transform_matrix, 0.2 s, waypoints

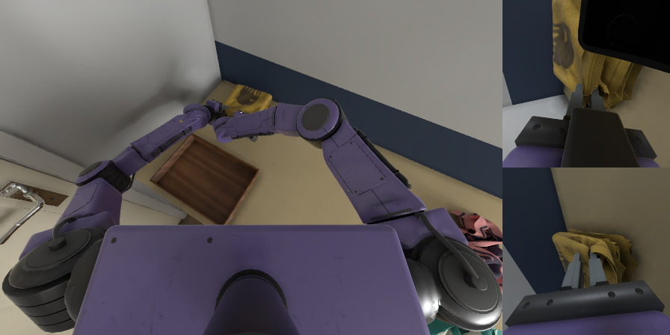R 623 10 869, 72 -39 -58, -51 27 -81, 16. L 682 124 868, 71 -39 -59, -52 27 -81, 16. Base. Head 0 66. Camera 110 0 1478, 41 0 -91, 0 -100 0
right matrix: -0.473 -0.513 0.717 0.623 -0.881 0.274 -0.385 0.010 0.001 -0.814 -0.581 0.869; gripper: 0.016
left matrix: -0.472 -0.520 0.712 0.682 -0.882 0.269 -0.388 0.124 0.010 -0.811 -0.586 0.868; gripper: 0.016
base: 0.000 0.000 0.000
head: -0.002 1.149

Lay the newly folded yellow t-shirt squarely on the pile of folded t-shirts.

left matrix: -0.472 -0.520 0.712 0.682 -0.882 0.269 -0.388 0.124 0.010 -0.811 -0.585 0.868
